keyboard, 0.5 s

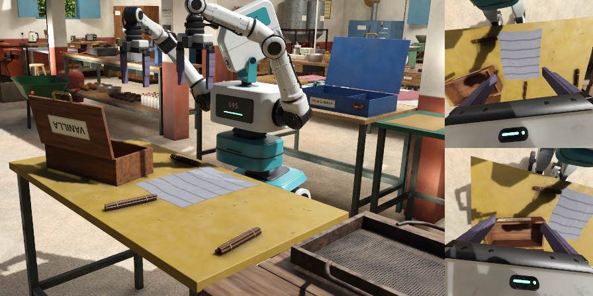R -343 252 1874, 0 100 0, 73 0 -69, 128. L -91 217 1605, 0 100 0, 73 0 -69, 128. Base. Camera 1379, 0 27 96, 100 -2 0

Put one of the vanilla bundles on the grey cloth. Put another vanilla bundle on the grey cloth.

R> d12 f43 w38 q10 x40 L> a11 f15 s12 i1 q10 l1 x40
